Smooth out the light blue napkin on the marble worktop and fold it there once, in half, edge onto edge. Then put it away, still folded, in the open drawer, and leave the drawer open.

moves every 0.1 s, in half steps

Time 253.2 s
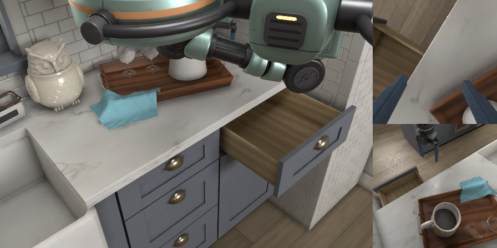C539 R522641503500600500408500539080e493589435

hold
R484506500500494500500
R458516498500486500500
R431528496500478500500
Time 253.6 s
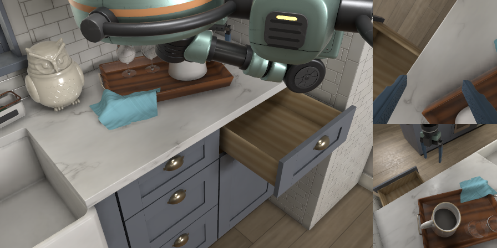C539 R516644503500600500405500532080e492591433

R410534495500472500500e495522472
R400538496500468500500e497518472
R400540496500466500500e497520480
R403542497500466500500e496522484
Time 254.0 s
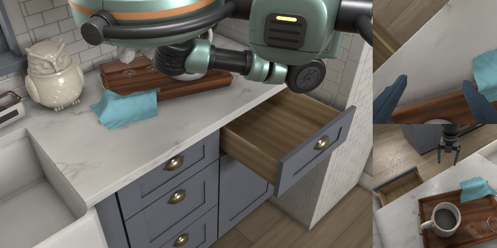C539 R497651502501600500401501511080e491596428

R403542497500466502500
R402542495500466502500
R404544497500470502500
R404548497500472502500e495526514
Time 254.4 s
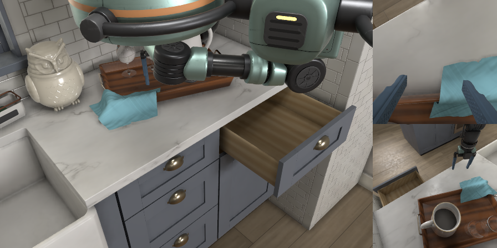C539 R473662501501600500401501484080e490602428

R406550496500470502500e495522522
R409552498500468502500e496526526
R413556499500470502500e497528532
R419564499500478502500
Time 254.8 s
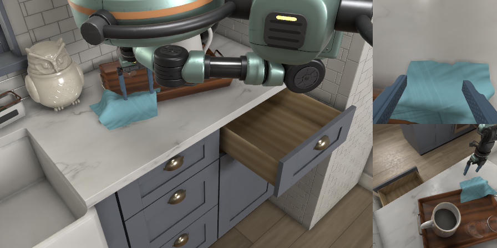C539 R453675500500600500408500461080e489608434

R426572500
R440570500
R457560500
R474536502500500502500
